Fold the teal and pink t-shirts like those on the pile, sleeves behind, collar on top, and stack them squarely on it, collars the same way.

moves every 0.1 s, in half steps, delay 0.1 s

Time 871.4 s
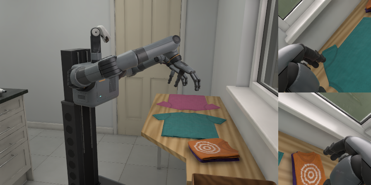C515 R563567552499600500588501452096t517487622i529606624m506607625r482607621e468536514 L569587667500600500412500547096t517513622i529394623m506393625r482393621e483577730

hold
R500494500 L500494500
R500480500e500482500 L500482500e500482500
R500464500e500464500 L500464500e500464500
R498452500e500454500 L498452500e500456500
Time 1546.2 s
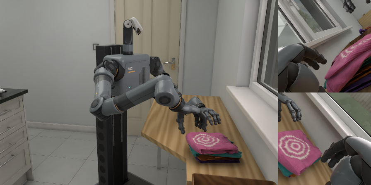C515 R554595481519598509589479540060t517508623i527585625m506585624r484585621e457584511 L600626561517575436480566572091t516507624i529399625m506399624r483399621e563605695

L487494529513504504500e533446529
L486496527513504504500
L488496526513504502500
L486496525513504502500
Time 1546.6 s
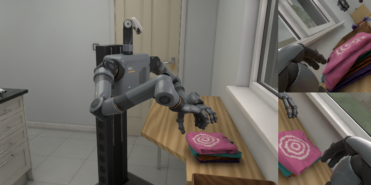C515 R554595481519598509589479540060t517508623i527585625m506585624r484585621e457584511 L597625568514582444480558579091t516507624i529399625m506399624r483399621e569594701

L488496522513504502500
L489496520511504502500
L489496518509504503500
L491496516509504503500
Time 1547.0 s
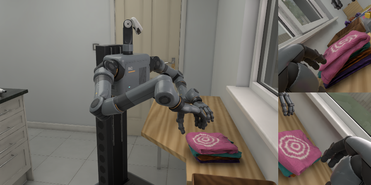C515 R554595481519598509589479540060t517508623i527585625m506585624r484585621e457584511 L594624573511586451482550584091t516507624i529399625m506399624r483399621e574584705

L492498514506504501500
L495500507504502501500
hold
hold
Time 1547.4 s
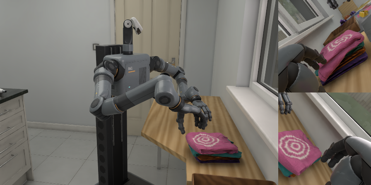C515 R554595481519598509589479540060t517508623i527585625m506585624r484585621e457584511 L592624576509589455483546587091t516507624i529399625m506399624r483399621e576578706

hold
hold
R498496498t500498500i500502500m500502500r500502500 L499492504502500500500t500501500m500499500r500499500
R495494497 L495482507504500501500t500502500i500499500m500498500r500498500
R491490497t500495500i500505500m500505500r500505500 L492474510508500501500
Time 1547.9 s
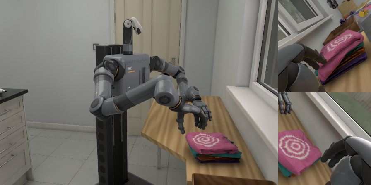C515 R554595481518598509589480540060t517508623i527585625m506585624r484585621e457584511 L592623576509589456483545587092t516507623i529399625m506399624r483399621e577576706

R489488496t500498500i500502500m500501500r500501500 L492468512510500500500t500502500i500498500m500498500r500498500
R489488496498500502500t500494500i501506500m500506500r499506500 L490462514511500502500
R491486495t500499500i500501500m500501500r500501500 L489460516513500502500
R489486494t500494500i501506500m500507500r499507500 L489458516513502502500t501501500i500499500m500498500r500498500
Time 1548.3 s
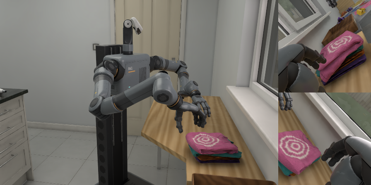C515 R552592480518598508589480540068t517505623i527589625m506589624r484589621e456583511 L590617579508592462482539590096t516510623i529397624m506397625r482397621e580565707

R489486494t500493500i501507500m500507500r499507500 L491460516513502502500
R493492497 L493474509509500503500m500499500r500499500e500468502
R498496498 Le493512507
Le492538510
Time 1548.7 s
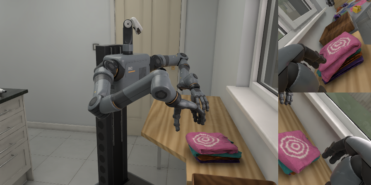C515 R550590479518598508589481540083t517497623i528597625m506597625r483597621e456581510 L588609582507595470482531593096t517511623i529397625m506395625r482395621e581552707

Le491542508
Le489546508
L502496500e487548506
L500498500498500498500e483556505
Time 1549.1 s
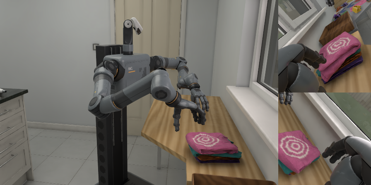C515 R550590479517598508589481540086t517496623i528598625m506598624r483598621e456582510 L588609582506595470482531593096t517511623i529397625m506395625r482395621e579561709

Le480562501
L502500502e476566502
Le473570497
Le470574491
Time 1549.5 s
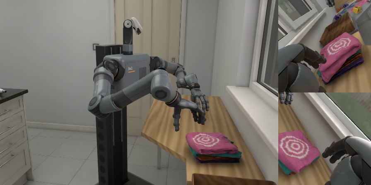C515 R550590479518598508589481540086t517496623i528598625m506598624r483598621e456582510 L588609582506595469482532593096t517511623i529397625m506395625r482395621e575574710

L500498500e467576485
L500498500500498498500e464576480
Le461574474
Le456574469
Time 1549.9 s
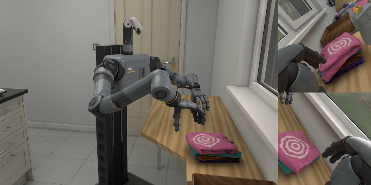C515 R550590479518598508589481540086t517496623i528598625m506598624r483598621e456582510 L588609582506595469482532593096t517511623i529397625m506395625r482395621e567590707

Le453572462
L502498500e452568458
Le449564452
Rt500498500i500501500m500502500r500502500 L500496500502500500500t500501500i500498499m500499500r500499500e453554451
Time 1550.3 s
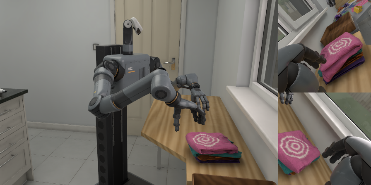C515 R550590479518598508589481540086t517496623i528598625m506598624r483598621e456582510 L588609583506595469482532593096t517511623i529397625m506395625r482395621e557606699

R496494499498500502500t500496500i500504500m500504500r500504500 L495482507506500501500e479532459
R491488495t500499500i500501500m500502500r500501500 L494468511510500500500t500502499i500497499m500498500r500498500e481536438
R491488495t501495499i501505499m500506500r500505500 L494466511510498500500e444560386
R491492495 L495472509508498501500e420560356
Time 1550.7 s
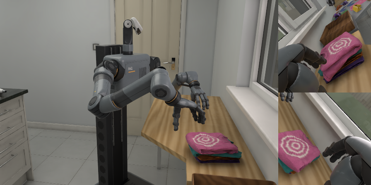C515 R549588478517598507590482541092t516493623i529601625m506601625r483601621e456581510 L587606584506596473482528594096t517512622i529398625m506394625r482394621e550616688

R491494495t500498500i500502500m500501500r500502500 L493478507508500501500e427536362
R493494497t500496499i500503499m500503500r500504500 L493480507508500501500e450514385
R496492499500500502500 L495480507506500501500i500499500e468502410
L499488506e485498448
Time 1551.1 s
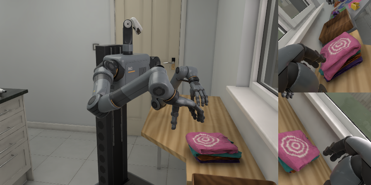C515 R547587477517598507590482540096t517489623i529604624m506604625r482604621e455580509 L586600586505597478481523595096t517513622i529395624m506394625r482393621e536624659

Rt500499500 L498496502e495498483
hold
hold
hold
